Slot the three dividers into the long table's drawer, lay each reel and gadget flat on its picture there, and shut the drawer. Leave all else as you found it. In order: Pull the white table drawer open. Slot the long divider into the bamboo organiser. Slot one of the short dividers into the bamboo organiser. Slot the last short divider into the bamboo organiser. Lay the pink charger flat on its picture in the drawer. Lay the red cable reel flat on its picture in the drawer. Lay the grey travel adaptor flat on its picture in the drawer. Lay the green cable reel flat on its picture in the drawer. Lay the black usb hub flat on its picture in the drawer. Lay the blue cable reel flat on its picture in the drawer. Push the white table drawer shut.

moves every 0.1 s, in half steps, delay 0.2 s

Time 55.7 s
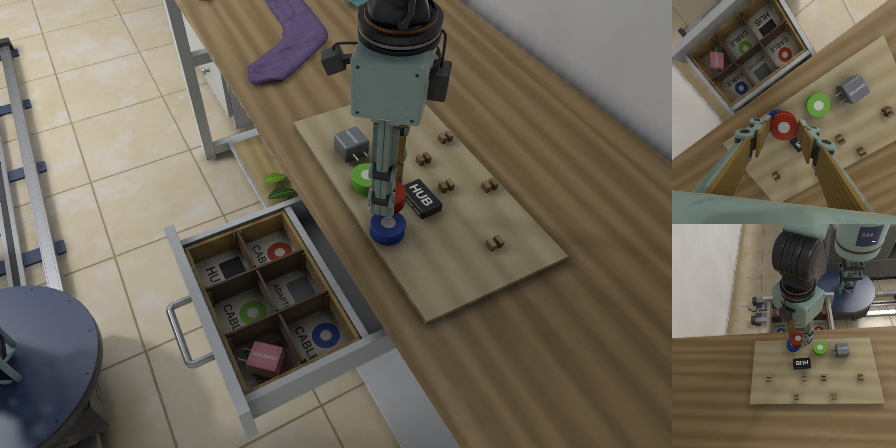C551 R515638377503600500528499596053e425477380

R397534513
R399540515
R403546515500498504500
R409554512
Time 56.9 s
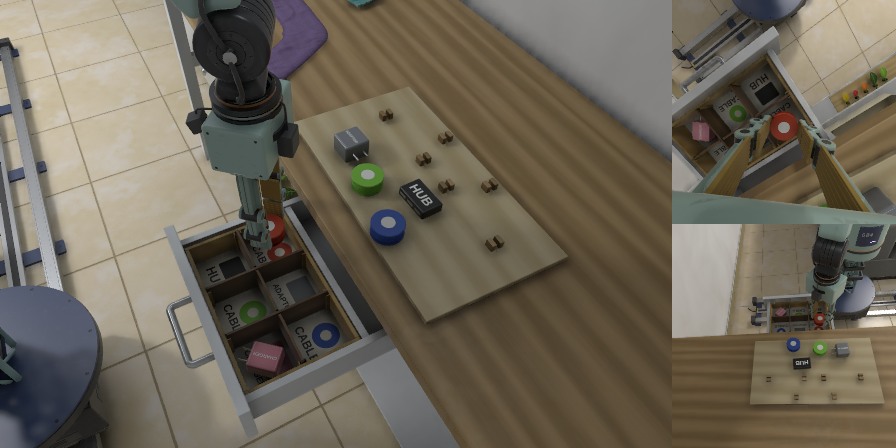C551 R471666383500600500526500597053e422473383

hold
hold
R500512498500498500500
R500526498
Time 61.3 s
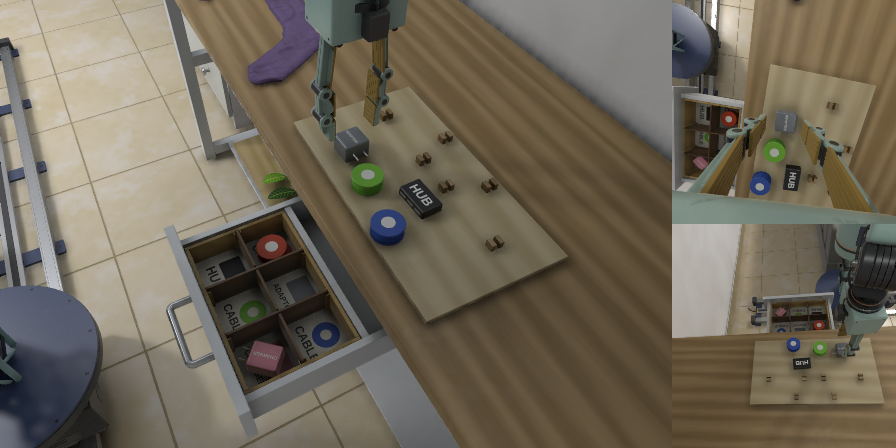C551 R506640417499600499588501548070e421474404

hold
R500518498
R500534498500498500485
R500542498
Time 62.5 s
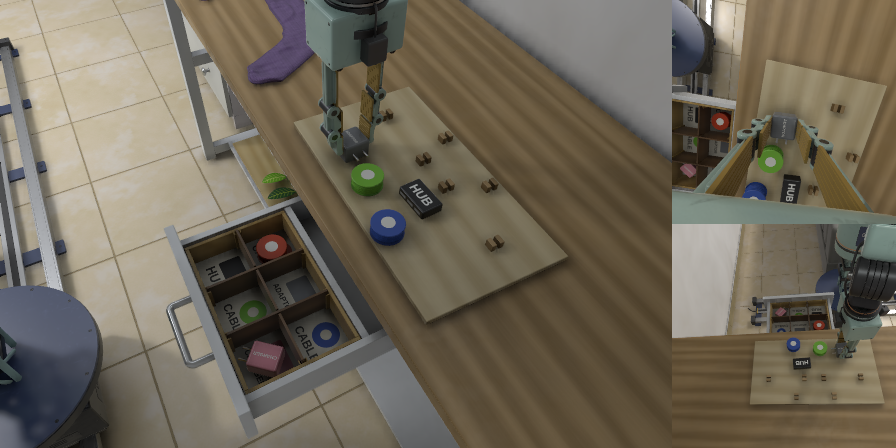C551 R506648417500600500587500549047e425479404

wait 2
R500484500
R498464496500496500500
R492440481500488500500
R483432461500480500500
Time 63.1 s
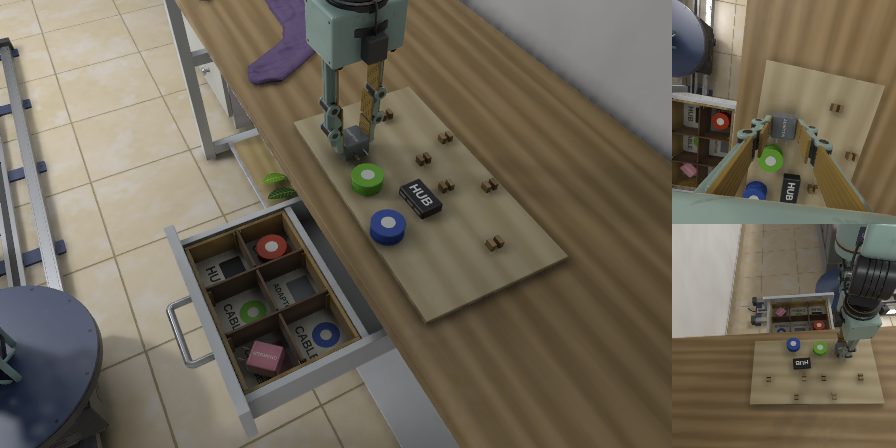C551 R506646417500600501587499549047e424478404

R470442436500474502500
R463464419500470502500
R460490407498468502500
R457506403498466502500
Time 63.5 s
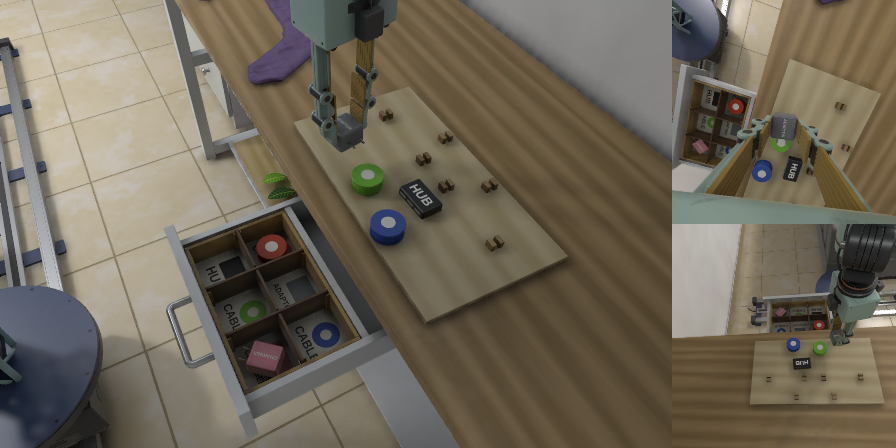C551 R502634407501600501578498562047e417468398

R457520405498466502500
R457530405496466502500
R460540411496466502500
R462548415496466502500
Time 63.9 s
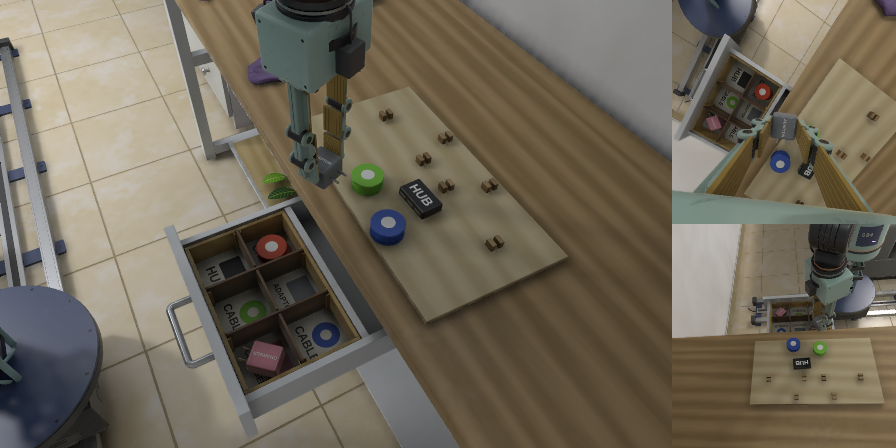C551 R493636387501600502560498580047e413463386

R465562421498468500500
R468570429498470500500
R475576444498476500500
R483576463496482500500
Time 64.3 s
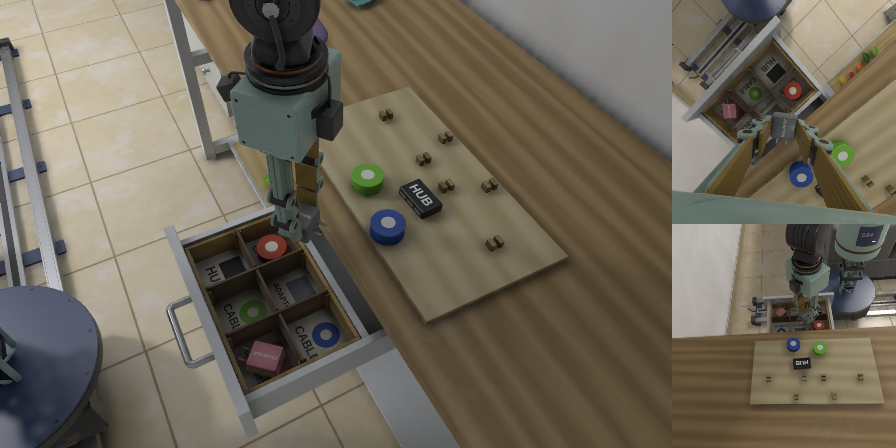C551 R485647369500600501539499592047e415466375

R492564481496490500500
R497544494
R500520500
hold
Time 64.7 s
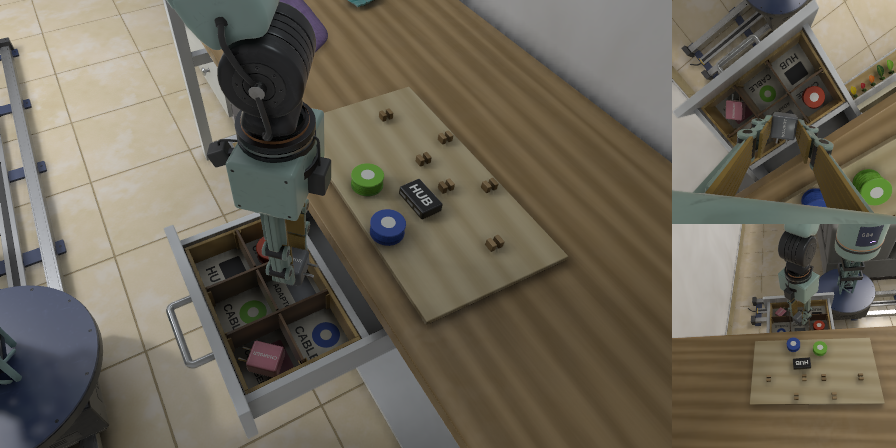C551 R482662362500600501528499596047e422475369

hold
hold
R500512500500498500500
R500526500
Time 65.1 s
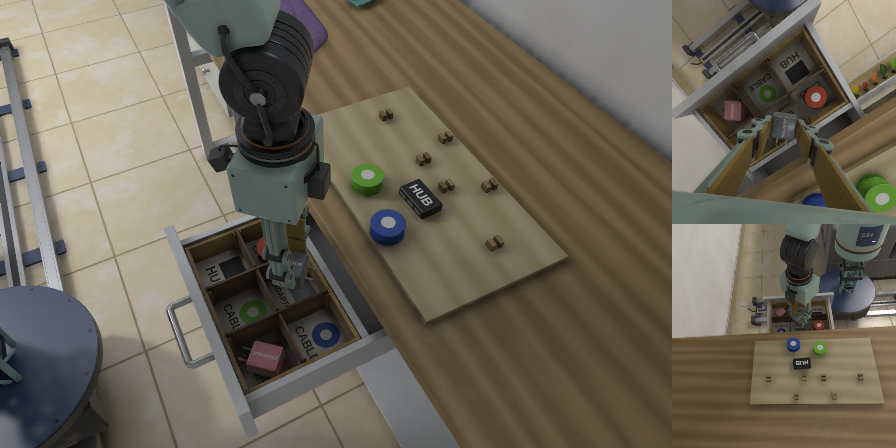C551 R482663362500600500528500596047e424476369

R500542500
R500544500
R500544500
R500540500
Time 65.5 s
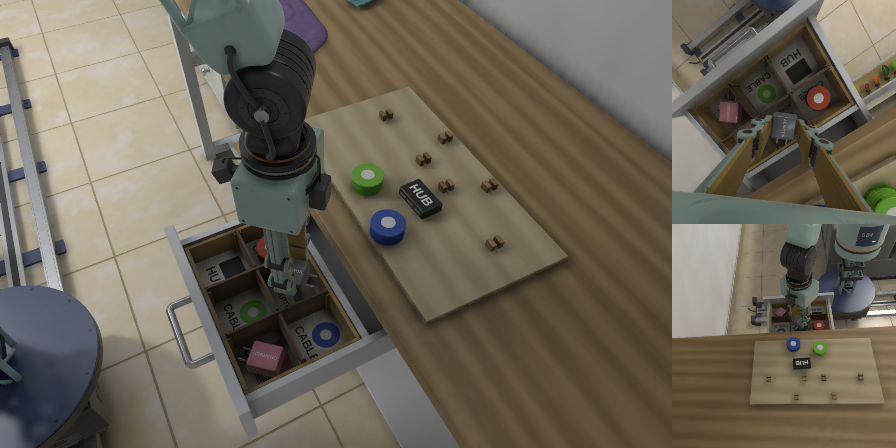C551 R482669362499600500527500596047e426480369

R500530500
R500522500
hold
R500502500
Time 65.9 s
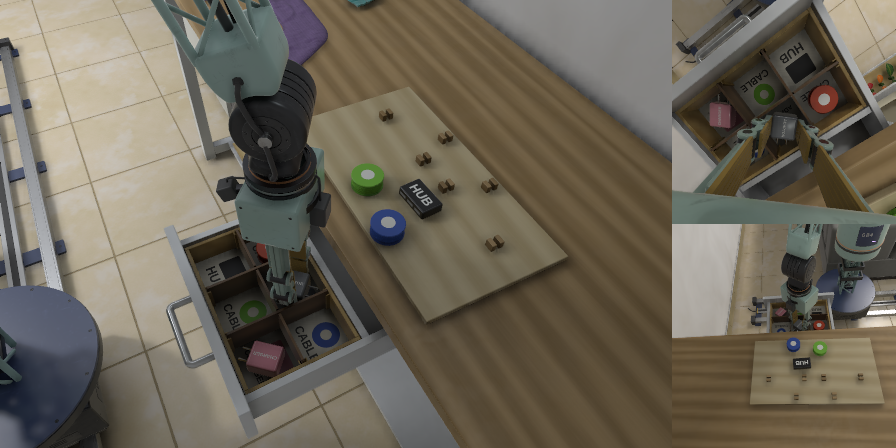C551 R482677362500600500527500596047e431486368

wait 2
R500502502500500500510
R500502500500500500505
hold
R500500500
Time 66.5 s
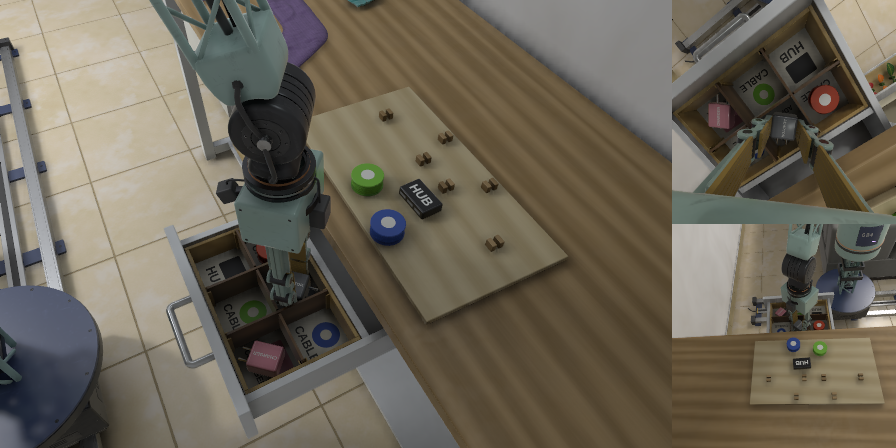C551 R482678362500600500527500596047e431487368

hold
hold
hold
hold
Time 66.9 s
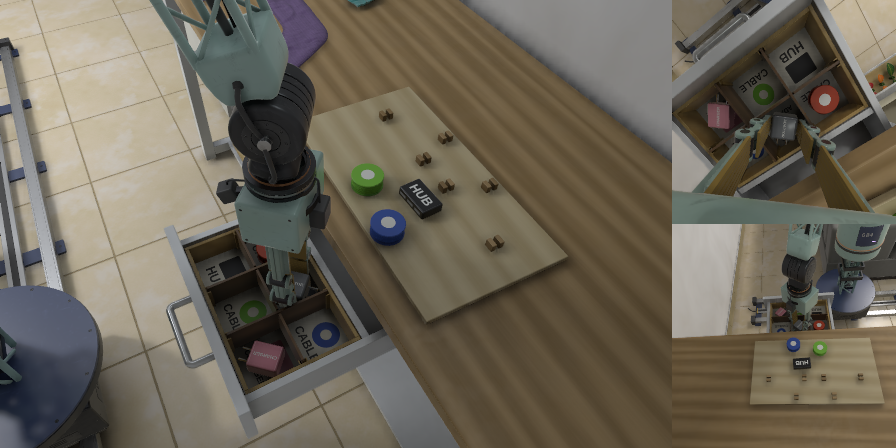C551 R482678362500600500527500596052e431487368

hold
R500482500
R500462500
R500440500
R502430502500500500523
R509414509500502500500
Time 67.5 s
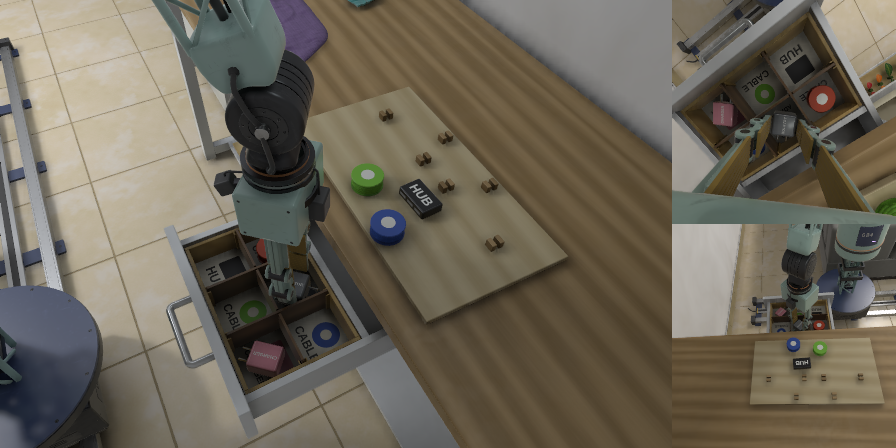C551 R482672362500600500527500596052e429484369

R518406521
R531408535
R545418550500502502500
R556434563
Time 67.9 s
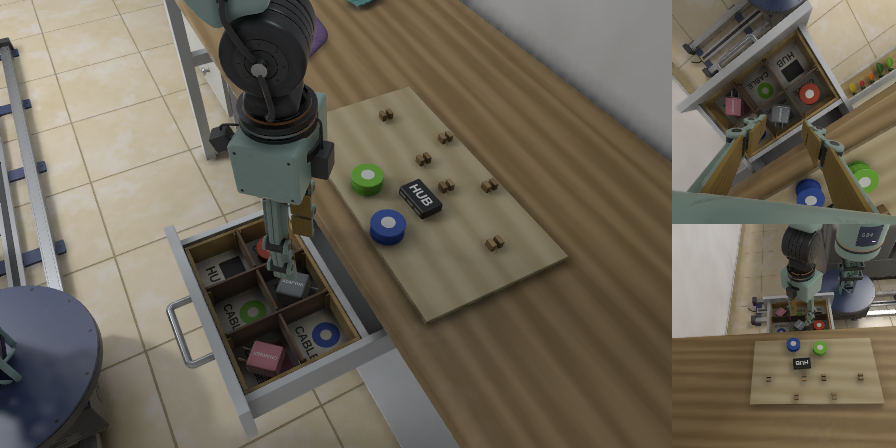C551 R484654365501600500528500596075e420472371

R563450573502502502500
R569470578
R571484580502502500500
R569498580
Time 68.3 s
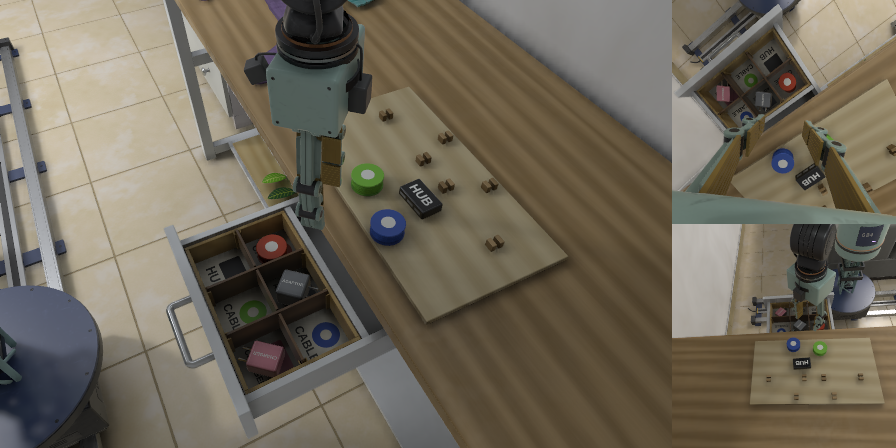C551 R496641378500600500529500596075e417468380

R563506573
R547516554502502498500
R531520533
R513516515
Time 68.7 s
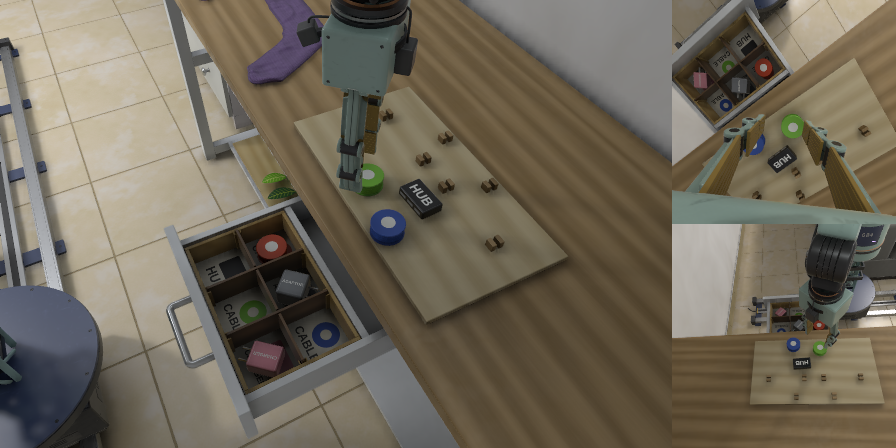C551 R509640394499600500530501595075e423474389

hold
R500500500
hold
hold
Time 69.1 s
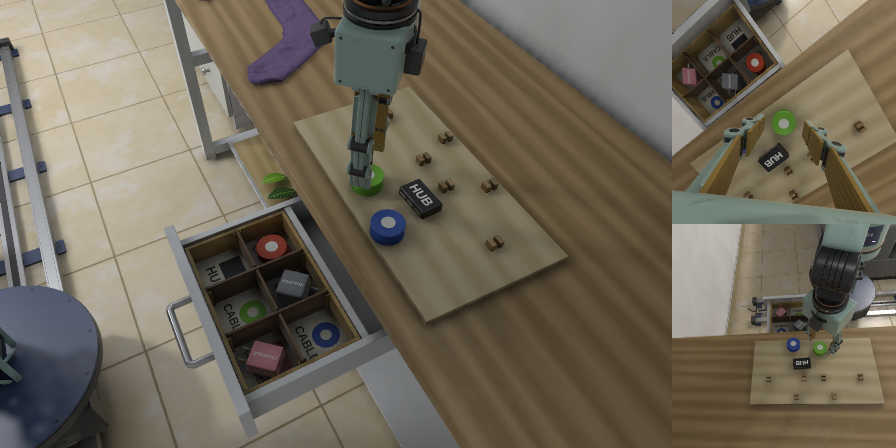C551 R512643397500600500531500595075e426478392

hold
R500516500
R500530500500500500485
R500538500
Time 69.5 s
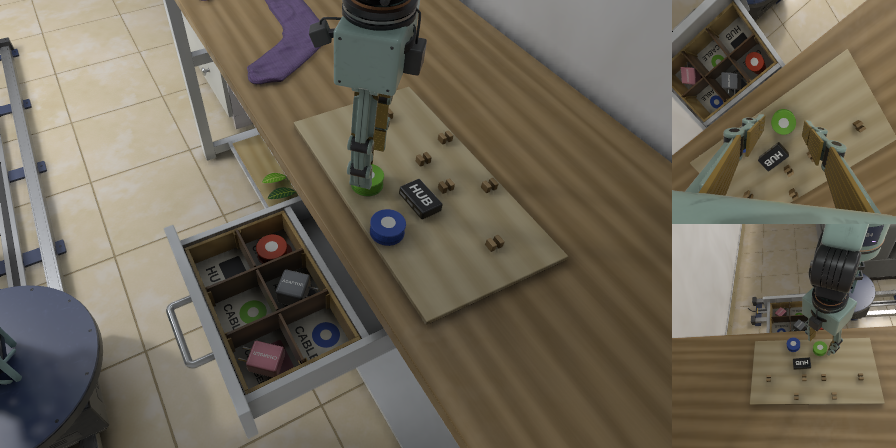C551 R512643397500600501531499595075e426478392

R500532500
R500520500
hold
hold
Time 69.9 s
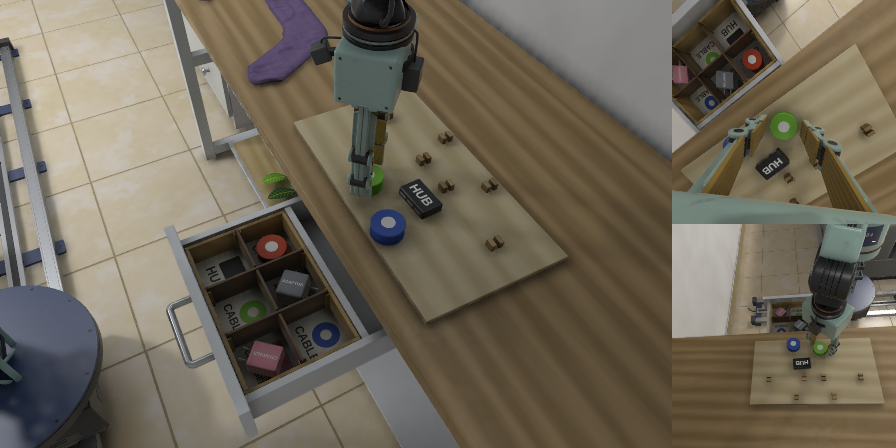C551 R512650397500600501531499595061e428482392

R500500500498500500489
hold
R500500500
hold
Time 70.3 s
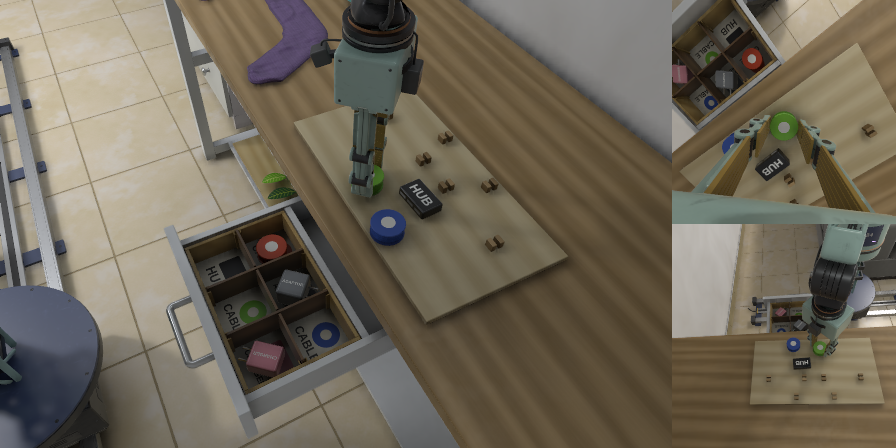C551 R512650397500600500531500595053e429482392

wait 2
R498484498
R491468493
R467468471500498500500
R441484447
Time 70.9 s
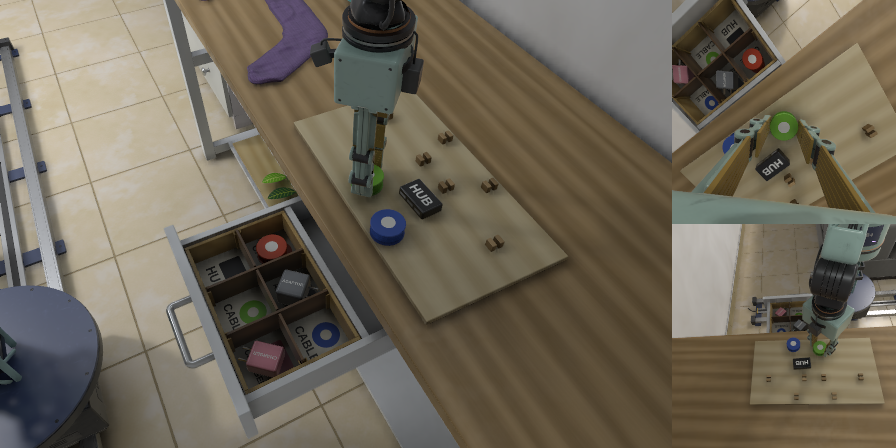C551 R512649397500600500531500595053e428482392

R426502430
R419512427
R419522427500498502500
R419526429
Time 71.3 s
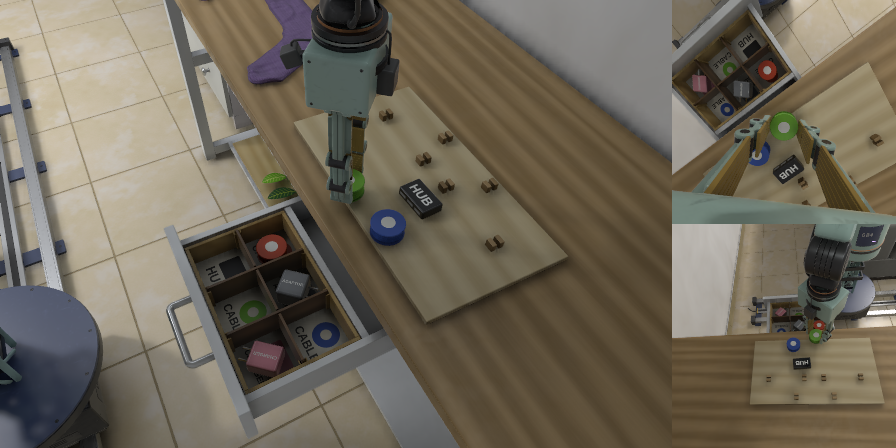C551 R502645387502600500530499595053e422473386

R421528429498498504500
R422532431
R422534431498498504500
R422536431498498502500
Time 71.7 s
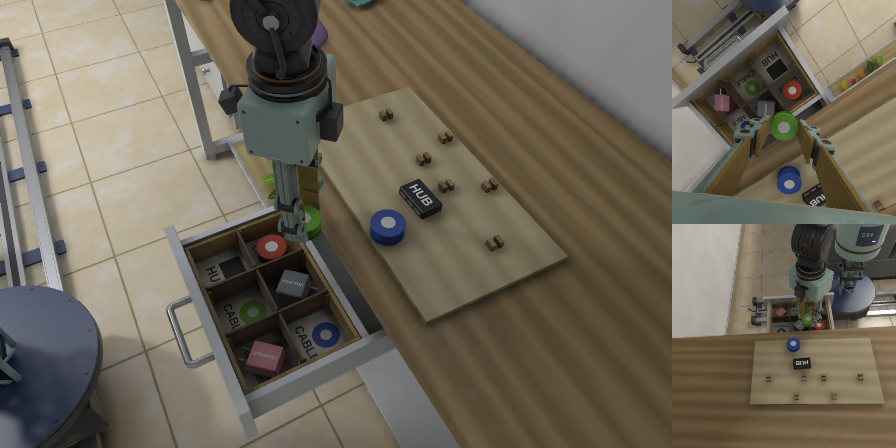C551 R485651372502600501529498596053e417468376

R428538434
R437540443
R456536462
R478532480
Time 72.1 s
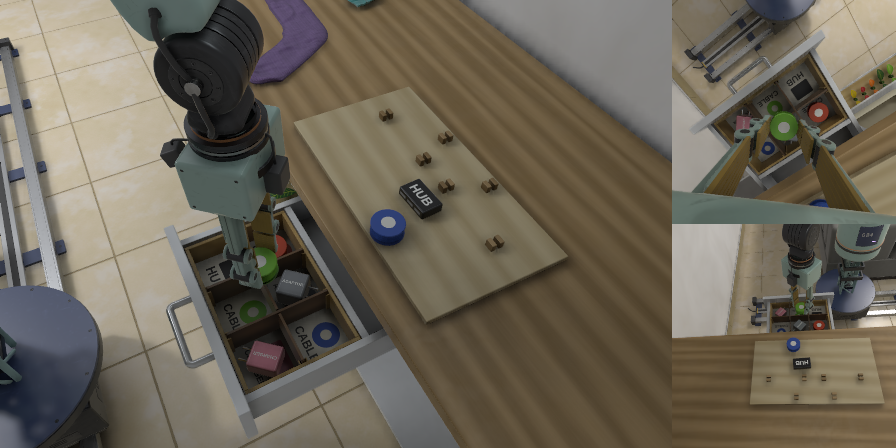C551 R468658358502600501528498596053e416468365

R493518495
R500506498
hold
hold
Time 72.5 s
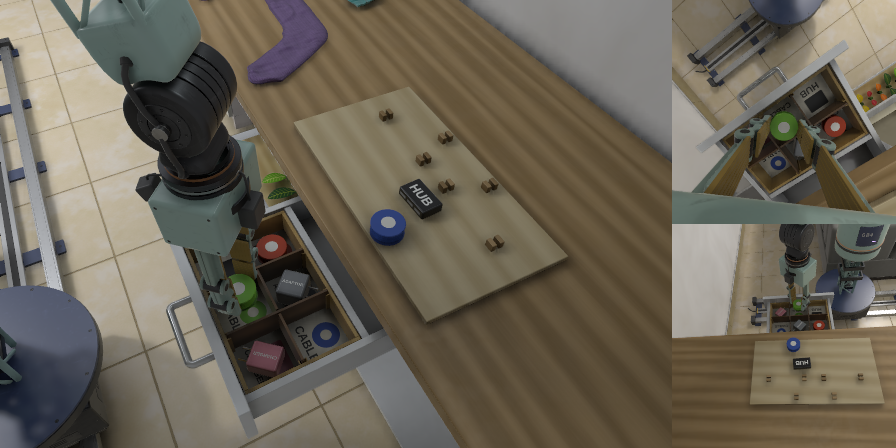C551 R462665352500600501528499596053e418471360

R498512502
R498526502
R500542500
R500546500
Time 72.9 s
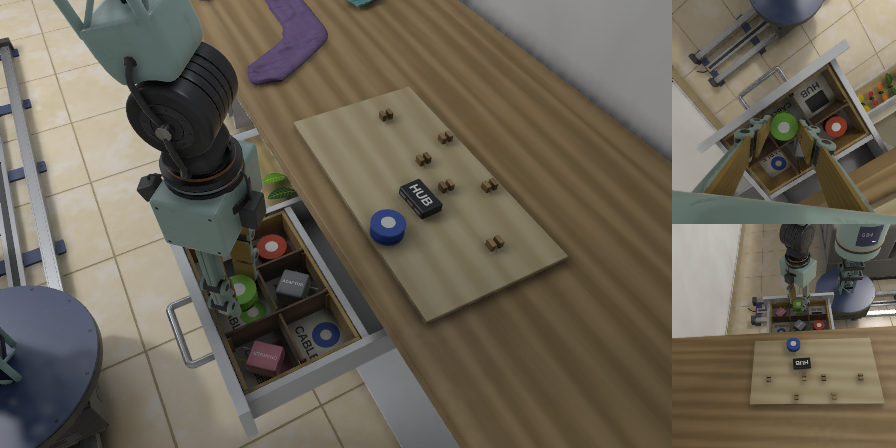C551 R462666352500600500528500596053e419472361

R500544500
R500540500
R500530500
R500520500
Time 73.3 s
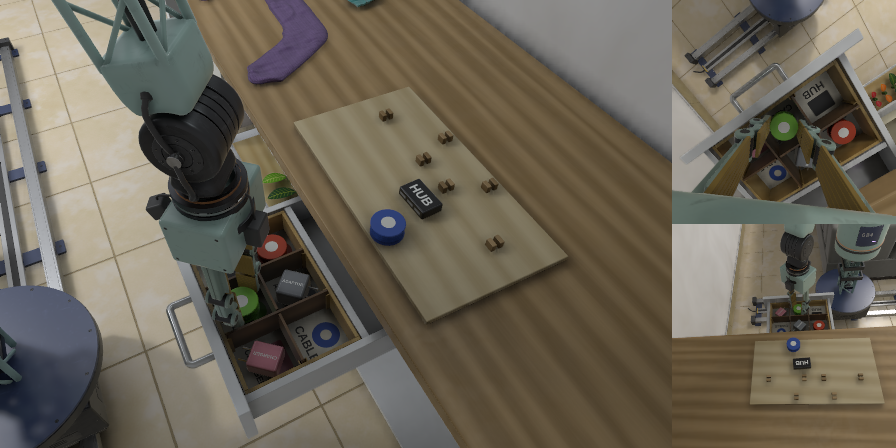C551 R462675352500600500528500596053e424479359

R500508500
hold
hold
R500502500500498500510
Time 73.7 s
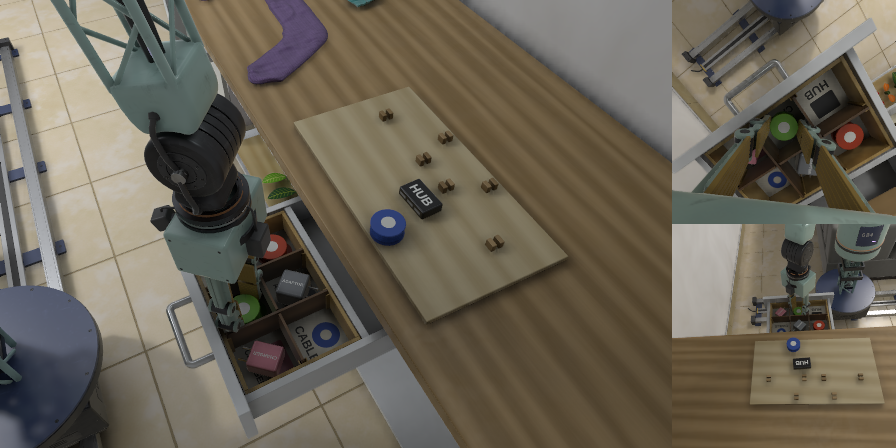C551 R462680352500600500528500596053e427483359

R500502500500498500504
hold
hold
hold
hold
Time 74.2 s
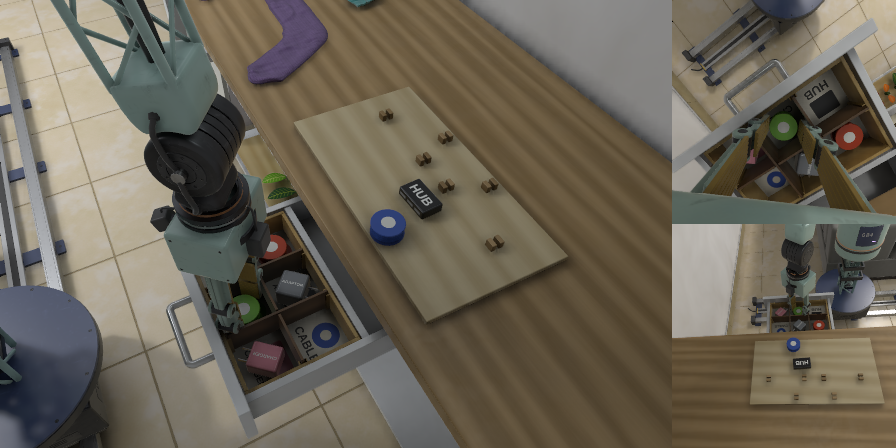C551 R462680352500600500527500596057e427483359

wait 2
R500480500
R500460500
R500438500500502500500
R506432503500506500490
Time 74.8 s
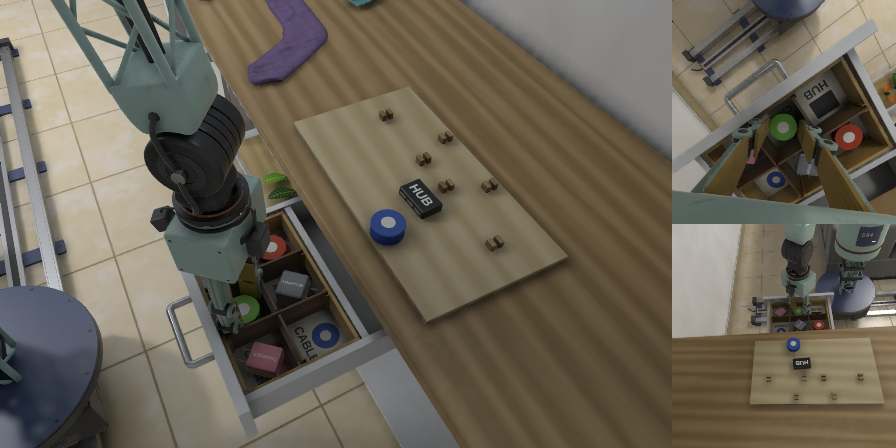C551 R462679352500600500527500596057e426482359

R527424514500512502500
R553422527500520502500
R576432537500528502500
R586442543500530502500
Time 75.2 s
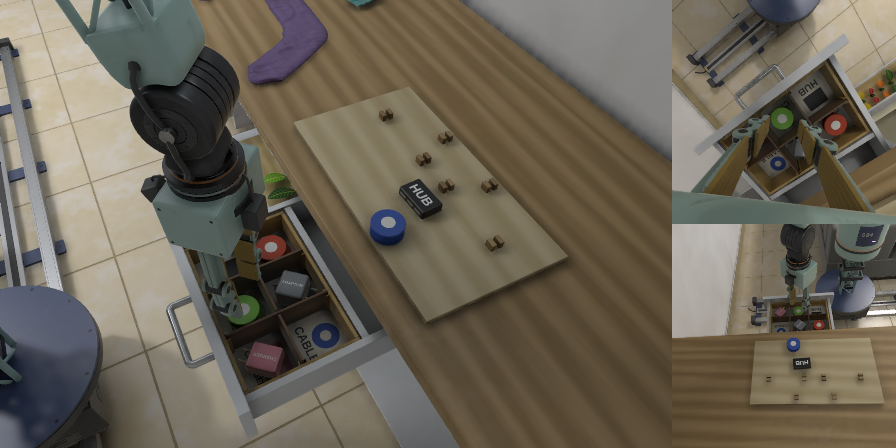C551 R464664353501600500531500595056e418471362

R594454546500532500500
R597460548500534500500
R599464549502534498500
R601468551502534498500
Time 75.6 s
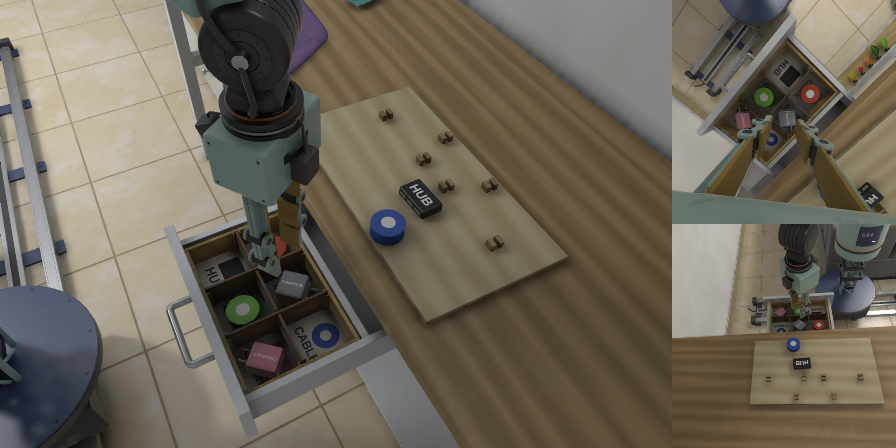C551 R481651362500600499551501586047e417468370

R601472551502534496500
R603476551500534496500
R603480549500532496500
R603484549502530496500
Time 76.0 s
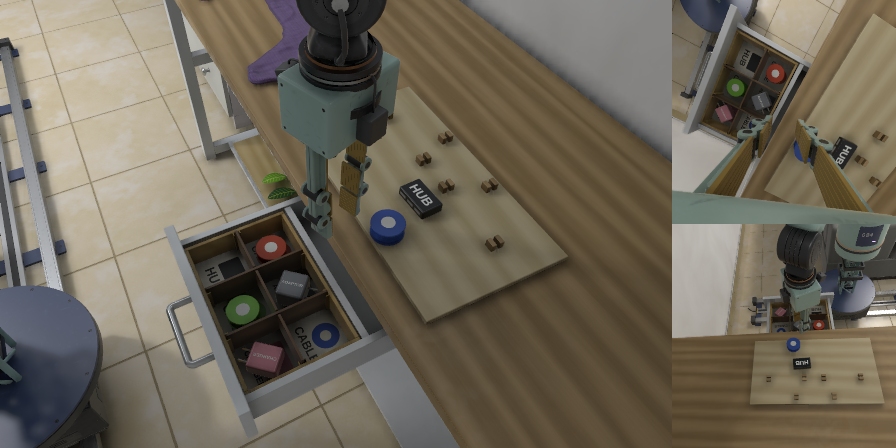C551 R502644372499600500571501571047e422473377

R599492549502526496500
R590500546502522496500
R567512534502514496500
R542520518
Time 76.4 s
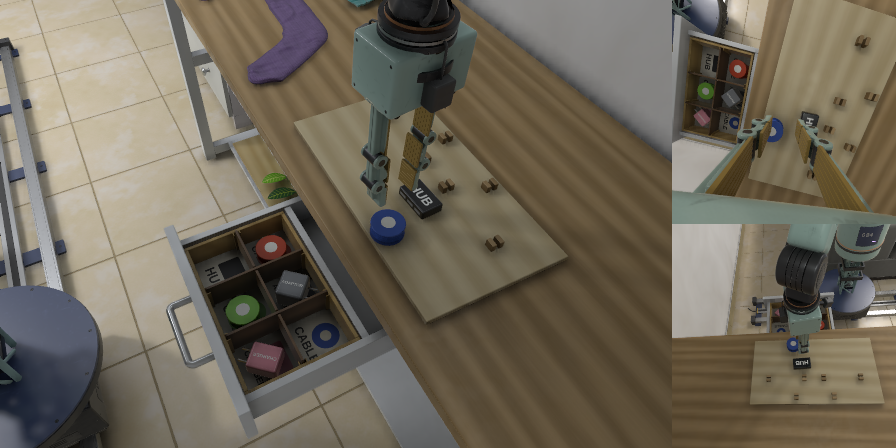C551 R523640382498600499585502553047e430484384

R519518508
hold
hold
hold
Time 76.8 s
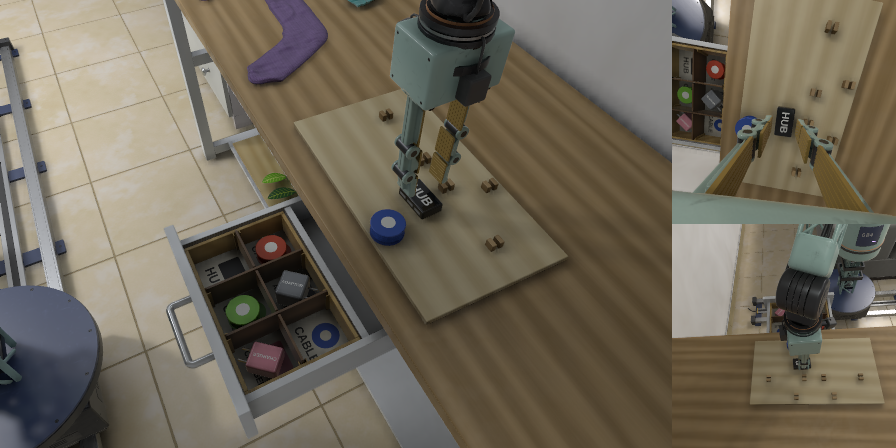C551 R533643387499600500588501548047e436493386

R500518498
R500534498
R500544500
R500538500500500498500
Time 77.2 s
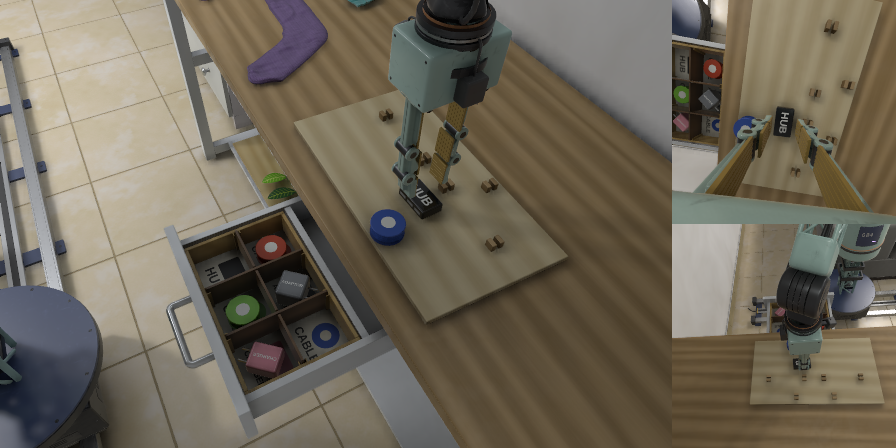C551 R533643387500600500588500548047e436492386

R500522500
hold
hold
R500500500500500500489
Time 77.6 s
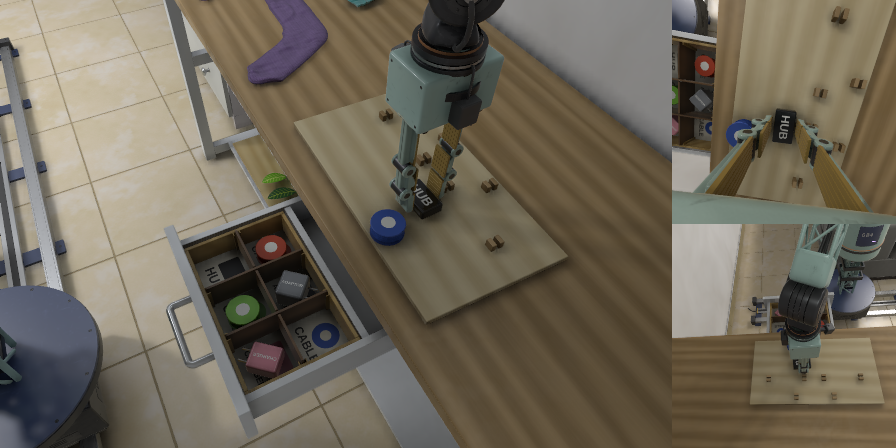C551 R533651387500600500588500548047e438496386

hold
hold
hold
hold
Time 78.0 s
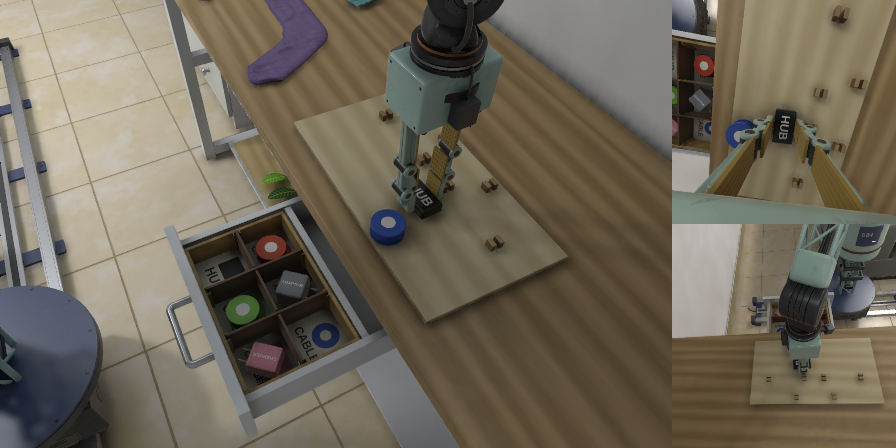C551 R533652387501600500588499548039e438496386

hold
R500482500
R494464499500504500500
R471444494500512500500
R447444491500520500500
R420462485500524502500
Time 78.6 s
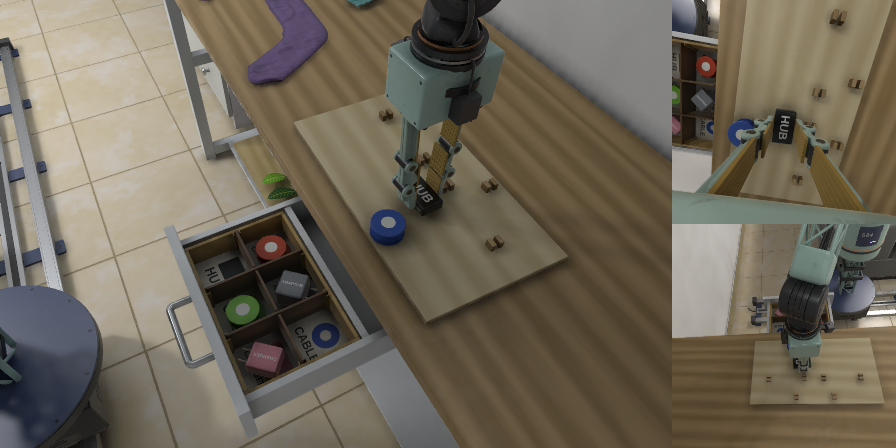C551 R532648387501600500588499547039e436494386

R402486483500528504500
R396508481500532504500
R394514481500534504500
R396524479501534506500
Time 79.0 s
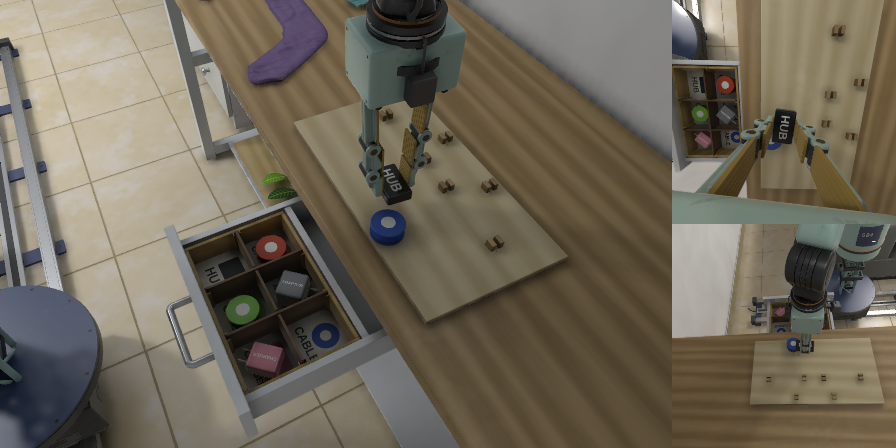C551 R517640384503600500595498531039e426478384

R398528479501534506500
R400534481501534506500
R398536481500534504500
R400538483500532504500
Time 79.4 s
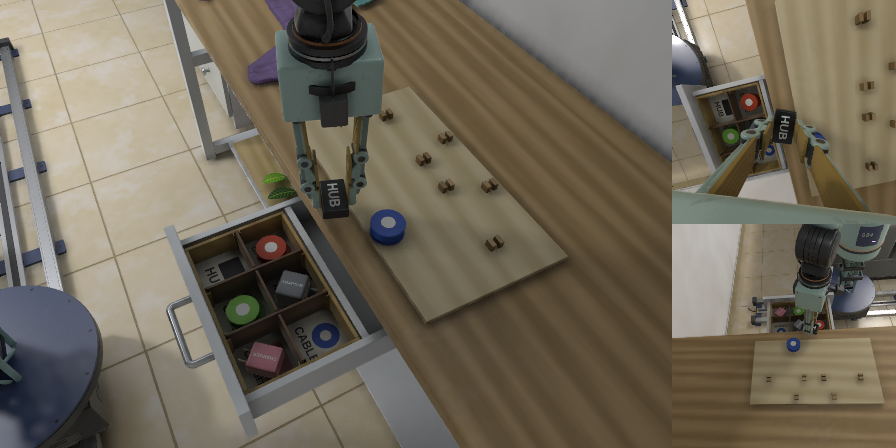C551 R496645380502600500600498507039e418469382

R402540483500532504500
R404542482500530504500
R406546480500528504500
R410546482500524504500
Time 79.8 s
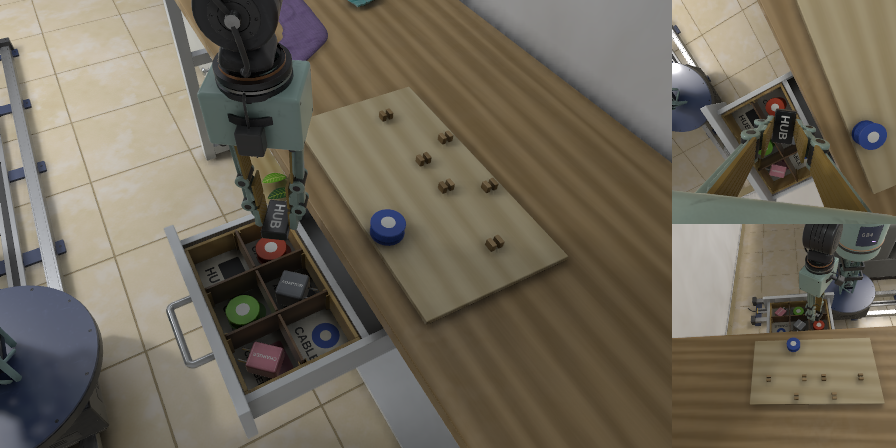C551 R474653376502600500598498482039e415465379

R423544487498518504500
R447540491498510502500
R474532496
R490518499
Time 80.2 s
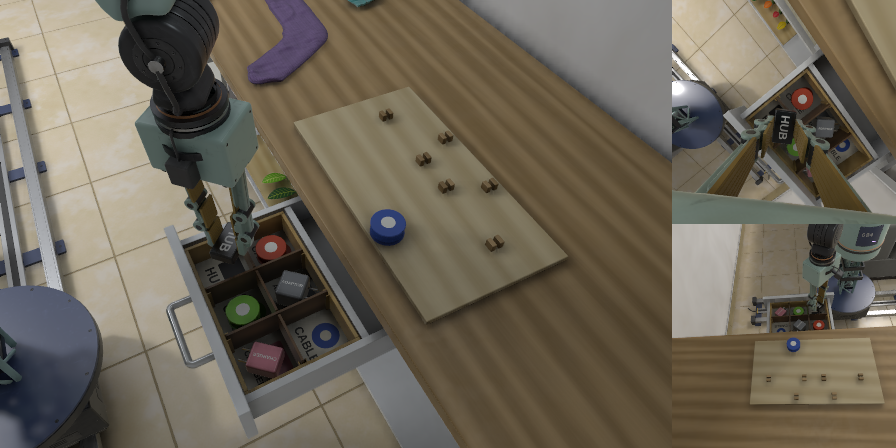C551 R456662373502600500594498465039e416466375

hold
R500500500
hold
R500502500
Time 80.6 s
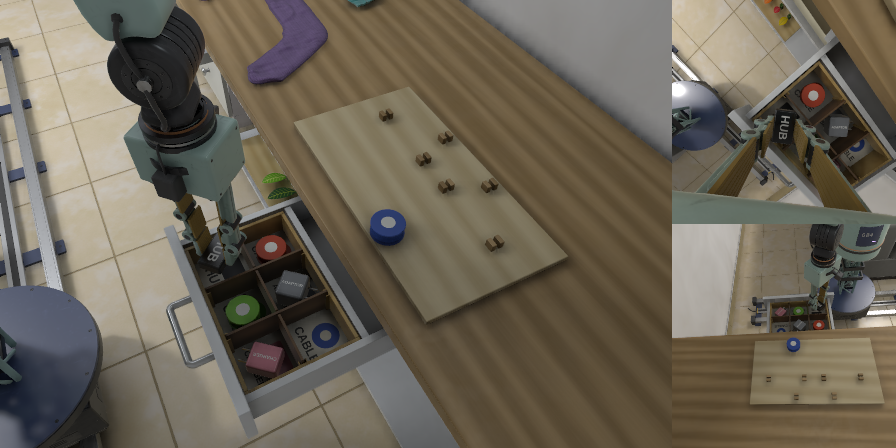C551 R452667372501600500593499464039e418469375

R500512500500500502500
R500526500
R500540500
R500544500
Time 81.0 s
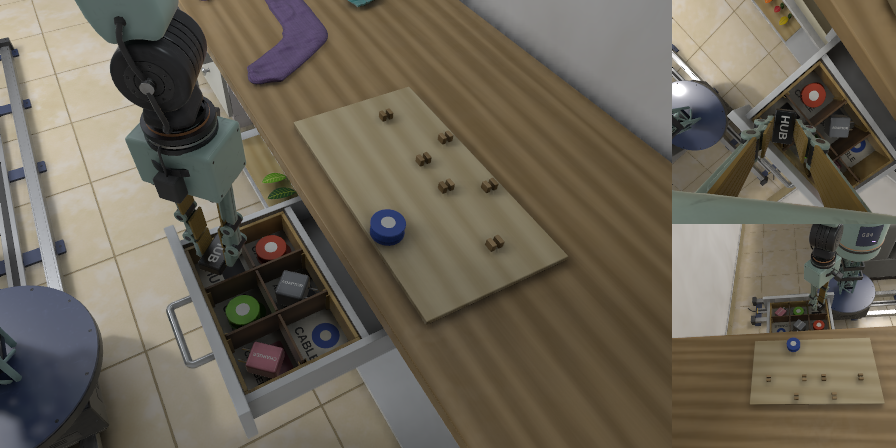C551 R452669372500600500593500464039e419470375

R500544500
R500540500
R500530500
R500520500
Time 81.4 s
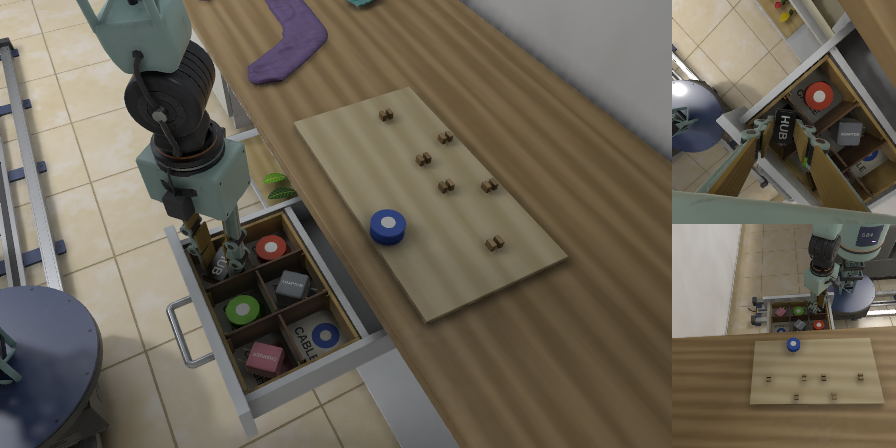C551 R452678372500600500593500464039e425477375

R500510500
hold
hold
R500502500500500500510
R500502500500500500505
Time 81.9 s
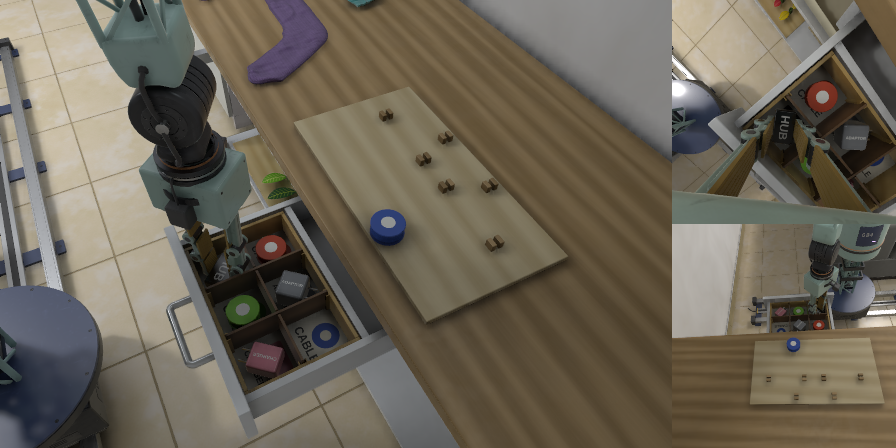C551 R452681372500600500593500464039e428481374

hold
hold
hold
hold
hold
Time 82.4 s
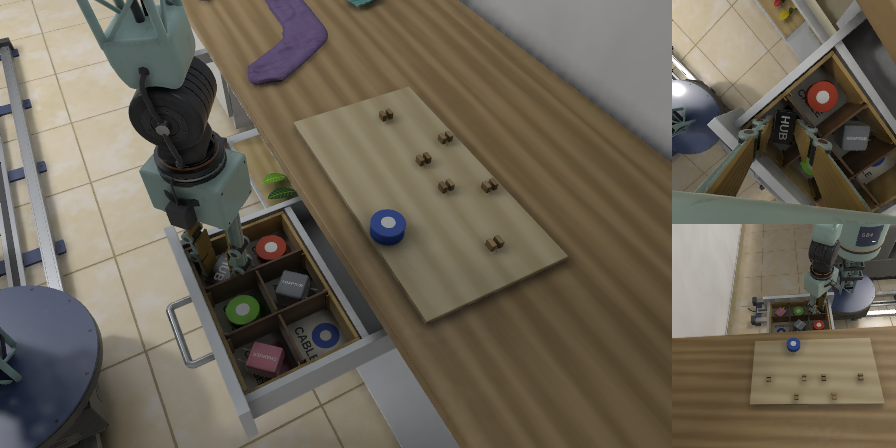C551 R452681372500600500593500464044e428481374

hold
R500482500
R500460500
R500438500
R506432499500500500531
R530428499
